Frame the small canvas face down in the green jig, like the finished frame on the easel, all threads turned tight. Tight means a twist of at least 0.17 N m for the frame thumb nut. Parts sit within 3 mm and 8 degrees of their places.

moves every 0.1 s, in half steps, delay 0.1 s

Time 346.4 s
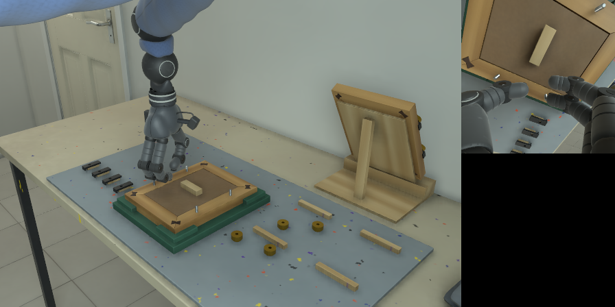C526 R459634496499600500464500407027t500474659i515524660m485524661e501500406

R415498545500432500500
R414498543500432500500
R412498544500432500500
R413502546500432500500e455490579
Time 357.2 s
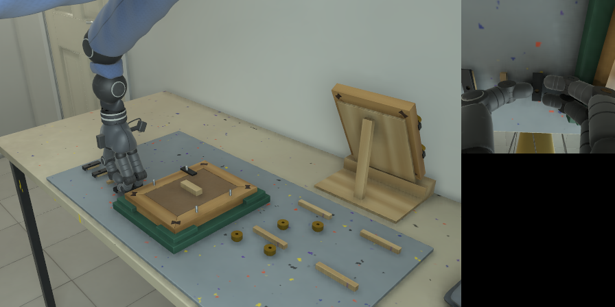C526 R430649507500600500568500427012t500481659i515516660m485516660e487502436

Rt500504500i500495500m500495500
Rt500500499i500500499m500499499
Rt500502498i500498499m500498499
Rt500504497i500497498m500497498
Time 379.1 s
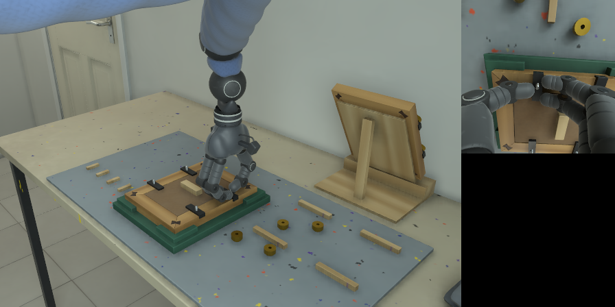C526 R497641483499600501428500431008t500483659i515514660m485514660e506501387

Rt500498500i500501500m500501500
R497496499t500497500i500503500m500503500
R497490499t500495500i500505500m500505500
R496484498502498499500t500493500i500509500m500509500
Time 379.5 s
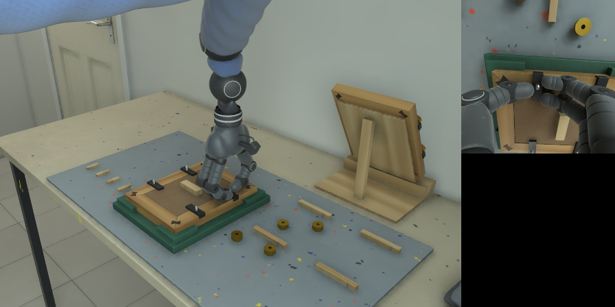C526 R497641483499600501428500431012t500481659i515516660m485516660e506501387

R498474485501488497500
R503468467499476498500
R508474444499462498500
R510490424500448500500e508502429
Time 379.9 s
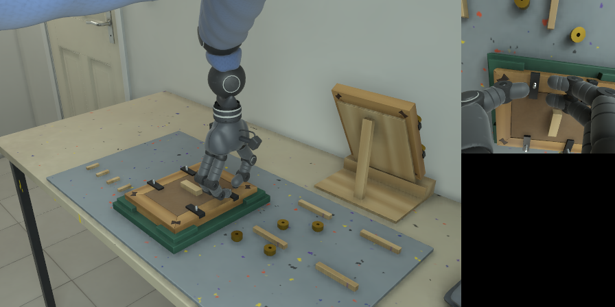C526 R498636478500600501437501423026t500475659i515524660m485524660e506497380

R510500417498442501500e511518418
R511510418497442499500e508518425
R511530430499448498500e506528438
R506546445499456498500e508550448
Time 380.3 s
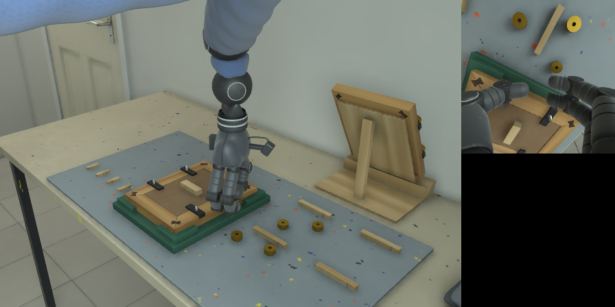C526 R501637461500600501473501404027t500475659i515524660m485524660e508500364

R502546466499470498500e507550470
R501534486499486498500
R498516497500496500500
R496504500
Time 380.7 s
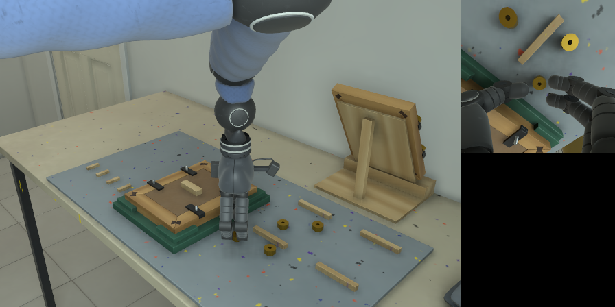C526 R502645455501600500491500400027t500475659i515524660m485524660e509506360

R498496501500500500500
hold
R497498499
R497510499
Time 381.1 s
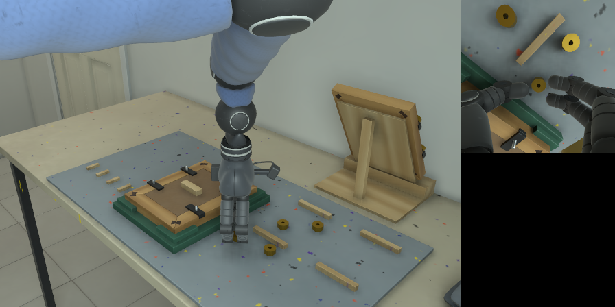C526 R502646455500600500492500400027t500475659i515524660m485524660e509507360

R498520501
R498520501499500498500
R497514502e503526501
R496506500
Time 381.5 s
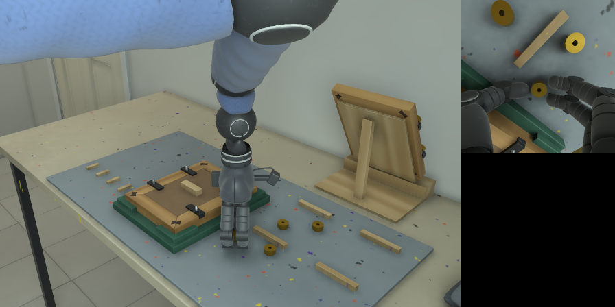C526 R502651455501600500492500400027t500475659i515524660m485524660e509510361

hold
hold
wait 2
Rt500507500i500495500m500495500
hold
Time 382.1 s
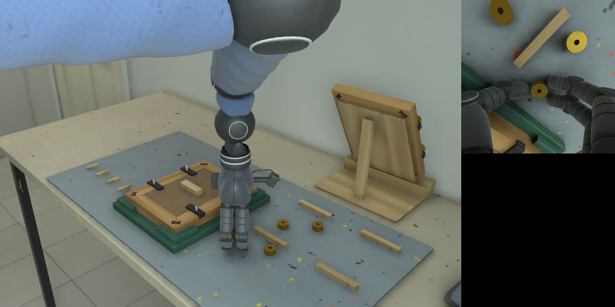C526 R502651455501600500492500400024t500476659i515523660m485523660e509511361

Rt500506500i500495500m500495500
Rt500498500i500495500m500495500
Ri500495500m500499500
Rt500500498i500499499m500499499
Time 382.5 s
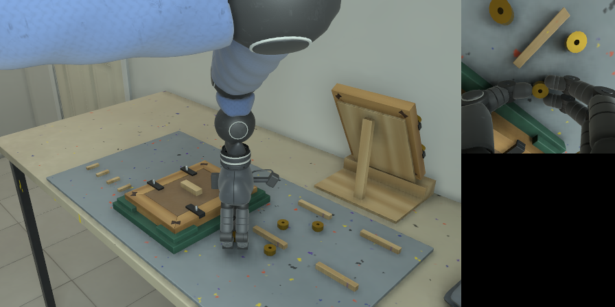C526 R502651455501600500492500400017t500479659i515518661m485518661e509511361

Rt500504498i500500499m500499499
Rt500505498m500498499
R498492501t500503499m500499499
R498486501i500499499m500498499
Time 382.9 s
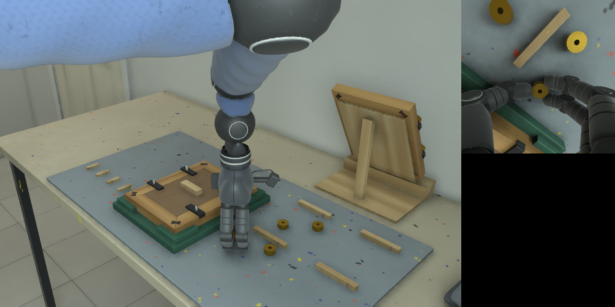C526 R502651455501600500492500400015t500480658i515518660m485518660e509511361

R497460502500488500500
R495426508500466500500t500503499i500497499m500497499
R494412518500446500500m500496499
R492430529500432500500i500497499e494456520
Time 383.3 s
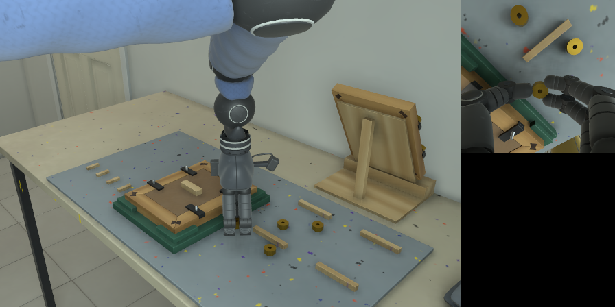C526 R502641456501600500508500400015t500480658i515518660m485518660e509507359

R492456537497424499500t500504498m500496498e495464541
R491474543497422499500e495474550
R492484545498422501500i500496498m500496498e495480550
R492492545500422500500e494482548
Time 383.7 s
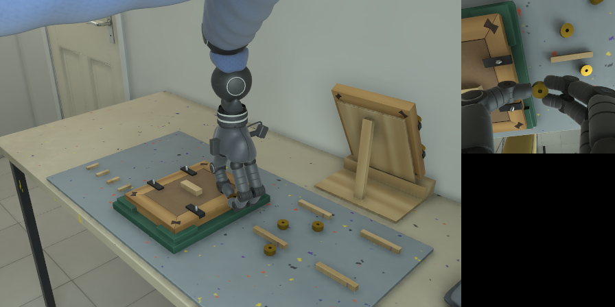C526 R500633464501600500559499419014t500481658i515517660m485517660e507498366

R491496543500422500500e493482549
R489496544500422500500
R491494543500424500500
R490496541500426500500
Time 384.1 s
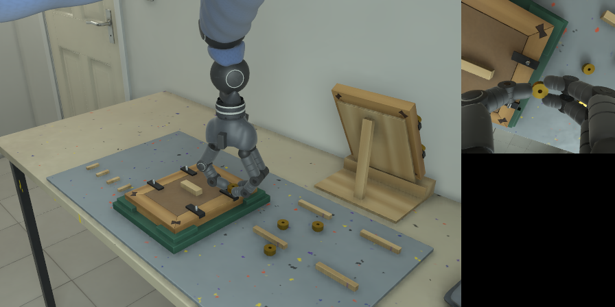C526 R499632475500600500596500471014t500481658i515517660m485517660e505493380

R493496535500438500500
R494496525502456499500
R496498512502476499500
hold
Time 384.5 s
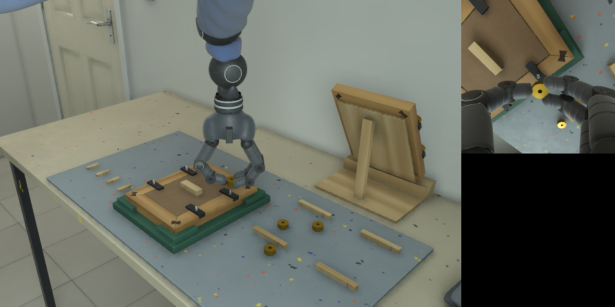C526 R498632480500600500600500505014t500481658i515517660m485517660e504491385

R497496499500498500500
hold
hold
R497500502500498500500
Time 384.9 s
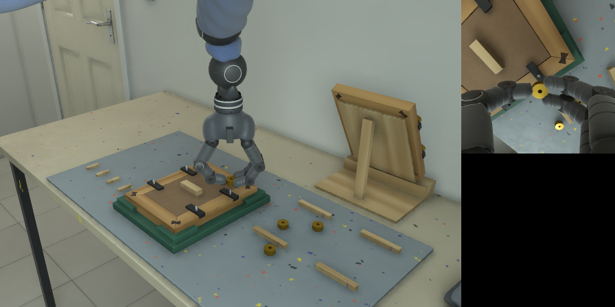C526 R498632480500600500600500506014t500481658i515517660m485517660e504491385

R495502503500496500500
R494506506500492500500
R495506508500490500500e498502515
R497506507500492500500
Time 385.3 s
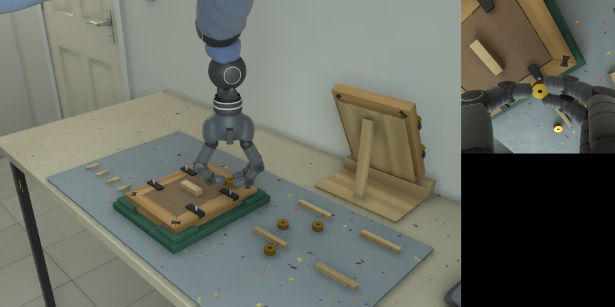C526 R498634481500600500599500510014t500481658i515517660m485517660e504491387

R496504505502492499500
R497506502499490498500
R497504502499492498500e498500513
R497504502500496500500e497496514
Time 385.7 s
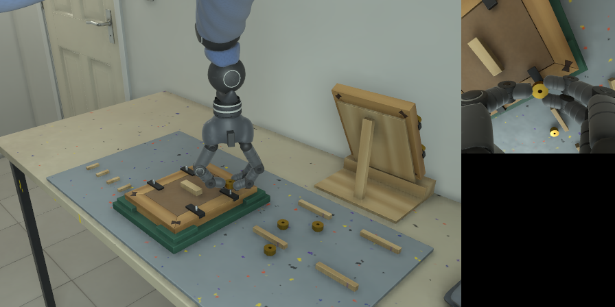C526 R498636482500600500598500517014t500481658i515517660m485517660e503491390

R497504499500498500500e498498508
R497504499e499502506
R497504499
R497506499
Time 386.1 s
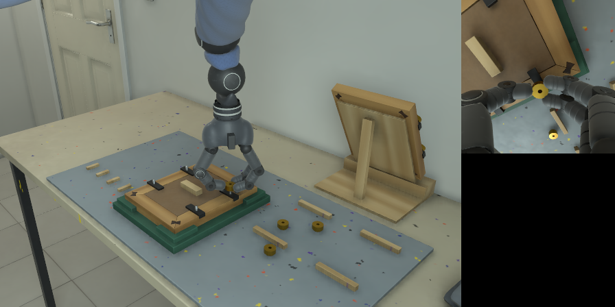C526 R497637482500600500598500518014t500481658i515517660m485517660e503490391

R498506501
R498504501
hold
hold
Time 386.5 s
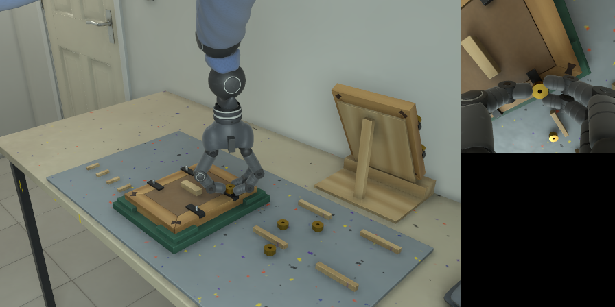C526 R498639482500600500598500518014t500481658i515517659m485517660e503491391

R497496499500516500500
R497498499500534500500
R497498499500556500500
R498496501502576499500
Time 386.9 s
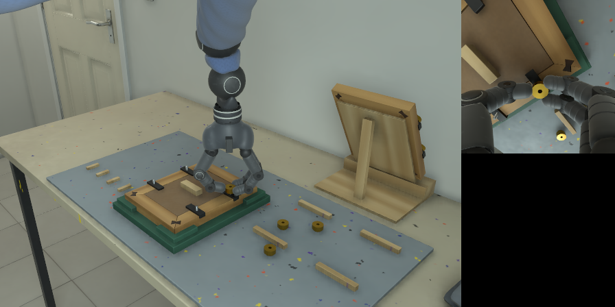C526 R498639482500600500600500495014t500481658i515517659m485517660e504493390

R498498501502590499500e508530490
R497498502500598500500
R498498501500602500500
R498498501500602500500
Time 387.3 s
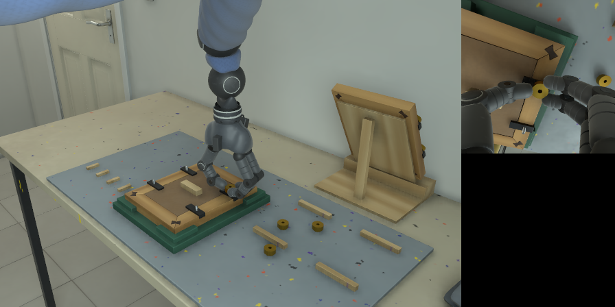C526 R498639482500600500579500439014t500481658i515517659m485517660e505497388

R500496500502602499500e507532489
R500498500502602499500
R499498498500602500500
R499498498500600500500e505530490
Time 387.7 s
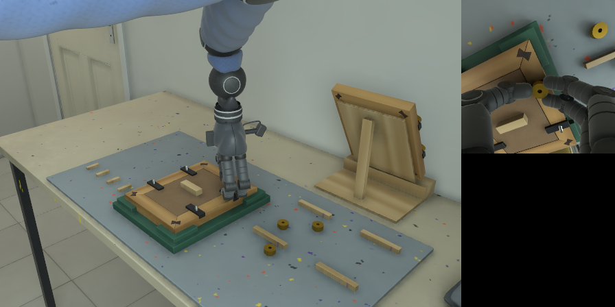C526 R498639483500600500517500401014t500480658i515516659m485517660e506504385

R499498498500600500500
R497498499502602499500t500504499m500496498
R496498498500602500500e504526491
R498498497500602500500
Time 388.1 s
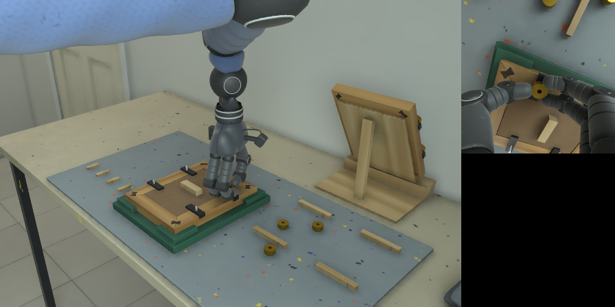C526 R498639482500600500438500422014t500480659i515516659m485516659e508511383

R496498498500602500500
R496498498502602499500
R496498498500600500500e503522493
R496498498500600500500i500499500
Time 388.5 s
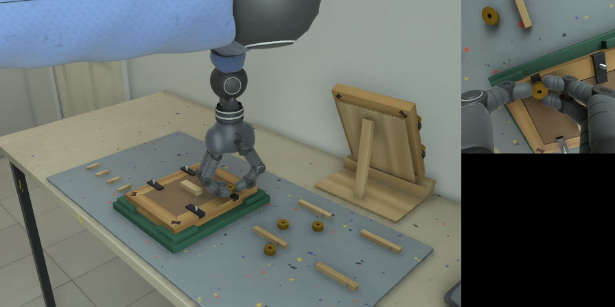C526 R499639482500600500403500476014t500480659i515516659m485516659e508515381

R496498498500598500500
R496498498500598500500
R494498499500598500500
R494498499500598500500e501518497
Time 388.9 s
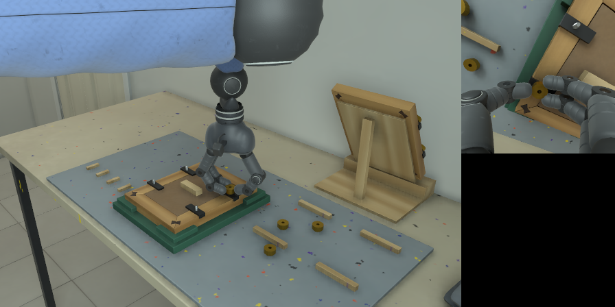C526 R498639482500600500416500554014t500480659i515516659m485516659e509521379

R494498499502596499500
R494498499502596499500
R494498499500598500500
R494498499500598500500e500518500
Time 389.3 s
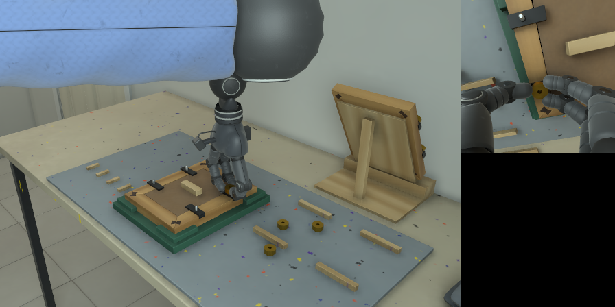C526 R498639482500600500472500596014t500480659i515516660m485517659e509525378

R496498500500596500500
R496498500502596499500
R496498500502598499500e500522496
R496498500500598500500
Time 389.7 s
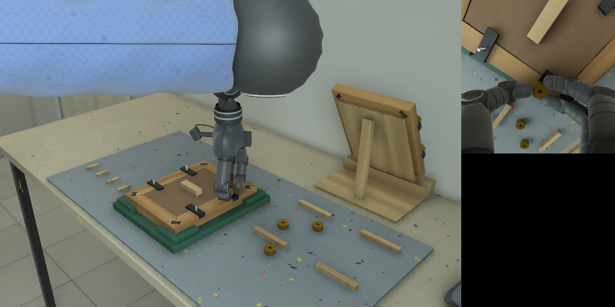C526 R498639482501600500541500591014t500481658i515517660m485517659e509529377

R497498502500594500500
R497498502500564500500
R496498500500528500500
hold
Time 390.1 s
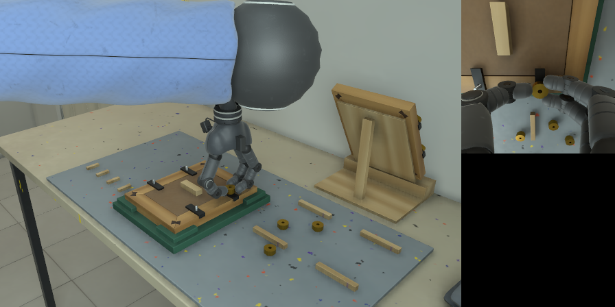C526 R498639482500600500578500563014t500481659i515517660m485517659e509531377

hold
R497498499502492499500m500496498e501488502
R497498499502486499500t500501500i500499500m500498500e502478499
R498496501500472500500t500499500i500501500m500501500
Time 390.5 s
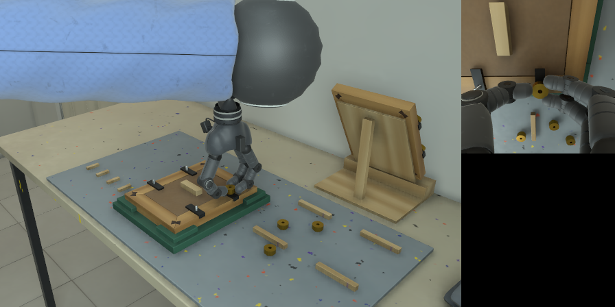C526 R498639482500600500576500565014t500481659i515517660m485517659e509530377

R497496499500456500500t500498500i500502500m500502500
R497498499500434500500t500497500i500503500m500503500
R499498498499416498500m500503500e500486504
R498496501499404498500
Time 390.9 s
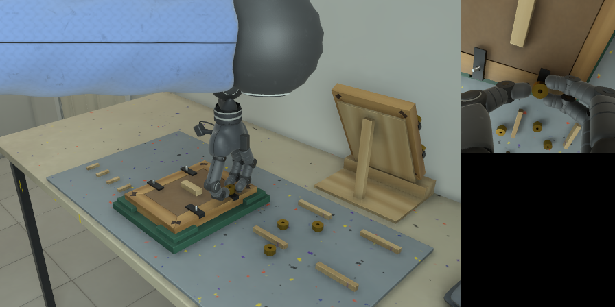C526 R498639482500600500539500592020t500478659i515520660m485520660e509526378

R498494501500400500500e500480504
R499494498498400501500i500501500
R499498498500400500500
R498500501500400500500m500501500e500482504
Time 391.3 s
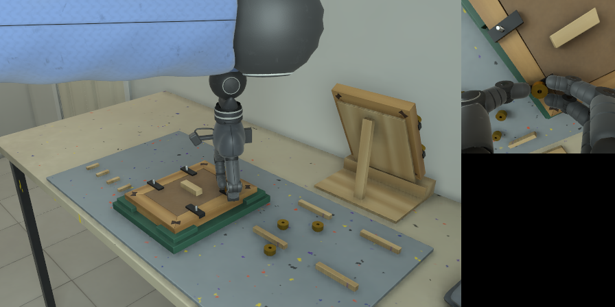C526 R498639481500600500476500597021t500477659i515521660m485521660e509522379

R500496500499400498500
R499494503499400498500
R498496501500400500500
R498496501500400500500e499480506
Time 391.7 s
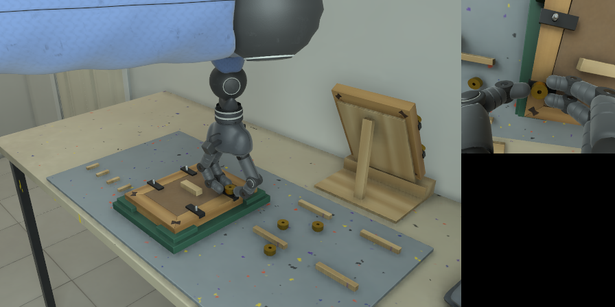C526 R498639482500600500412500548022t500477659i515521660m485522660e508518380

R498498501500400500500
R498496504499400498500
R497498502499400498500e497480511
R497496502500400500500
